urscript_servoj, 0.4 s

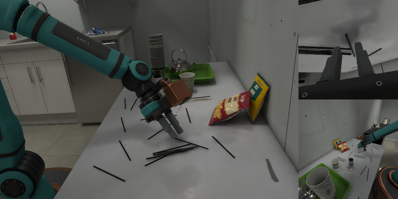R joints -32 -5 131 -52 36 84, 594 215 28, 62 -16 -77, 24 97 0, 24. Camera 857 -414 431, -44 81 -38, 89 44 -11
servoj([-0.5638, -0.0855, 2.2818, -0.9028, 0.6314, 1.4745])
rq_move(199)

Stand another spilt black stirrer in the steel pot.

servoj([-0.5844, -0.0732, 2.3264, -1.1229, 0.6130, 1.6998])
